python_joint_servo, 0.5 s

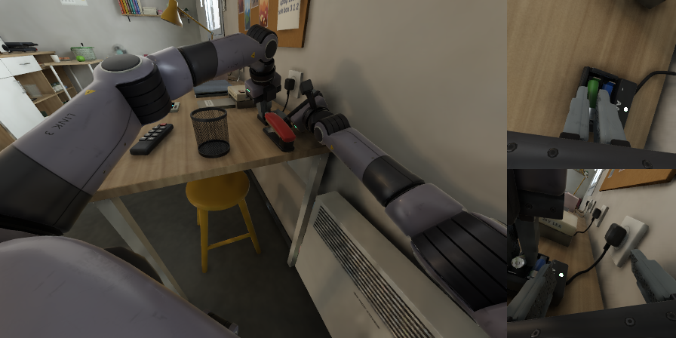R joints 80 -18 -57 30 -140 8 -24, 707 170 817, 76 65 2, 50 -61 61, 93. L joints 110 20 -101 45 -91 79 80, 676 256 786, 44 11 -89, 76 -58 30, 12. Torso joints 38. Camera 136 37 977, 72 35 -60, 43 -90 0
right.servo_j([1.398, -0.306, -1.003, 0.528, -2.444, 0.131, -0.414])
right.gripper.move(0.093)
left.servo_j([1.919, 0.347, -1.761, 0.781, -1.581, 1.385, 1.402])
left.gripper.move(0.012)
torso.move(0.038)

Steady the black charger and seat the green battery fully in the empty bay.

right.servo_j([1.399, -0.306, -1.026, 0.521, -2.424, 0.136, -0.421])
right.gripper.move(0.094)
left.servo_j([1.912, 0.337, -1.758, 0.757, -1.576, 1.387, 1.388])
left.gripper.move(0.027)
